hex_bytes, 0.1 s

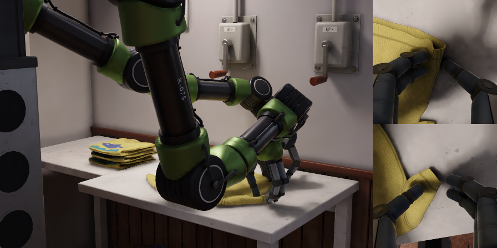R 183 406 1256, 0 100 0, 65 0 -76, 32, tips 0 -25 145, 12 24 147, -12 24 147. L 248 413 1436, 0 100 0, 93 0 -37, 21, tips 0 20 145, 12 -18 146, -12 -18 146. Base. Camera 431, 0 18 98, 100 1 0

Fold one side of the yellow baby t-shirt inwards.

80480380F800800800BEF800800800800800800800800800800800800800800800D2E800800800800800800800800800800800800
